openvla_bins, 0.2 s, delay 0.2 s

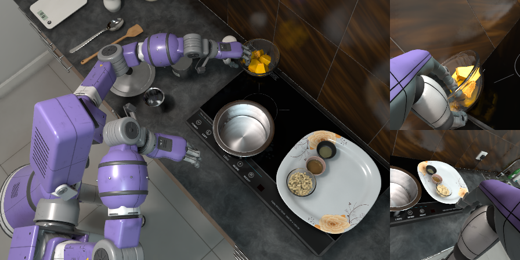R -52 69 1192, 8 38 92, 100 2 -10, 96, tips 15 -12 123, 21 106 124, 4 106 125, -13 107 122. L 173 -248 1613, 44 30 85, -89 28 37, 26, tips 15 -26 124, 21 -67 125, 4 -68 126, -12 -68 122. Camera 1534, -8 -38 -92

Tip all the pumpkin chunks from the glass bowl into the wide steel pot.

128 128 128 128 128 128 255 128 128 128 128 128 128 128 128 128 128 128 128 128 128 128 128 128 128 36 128 126 128 128 130 128 128 129 128 128 130 128
